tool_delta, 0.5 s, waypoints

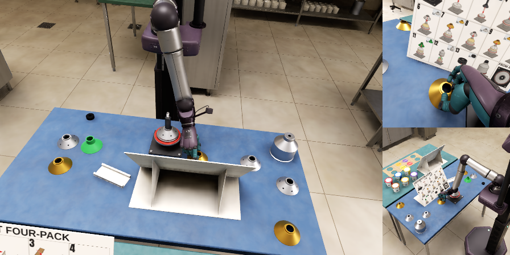R 93 867 749, 37 93 -5, -15 0 -99, 17, tips 17 24 106, 17 69 107, 7 44 71, -10 40 63, -21 39 57. Base. Camera 893, 5 68 73, 100 -7 0

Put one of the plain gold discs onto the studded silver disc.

R515497437499500504485t501507498i501494499m500500494r500500495l500500497 B500500500
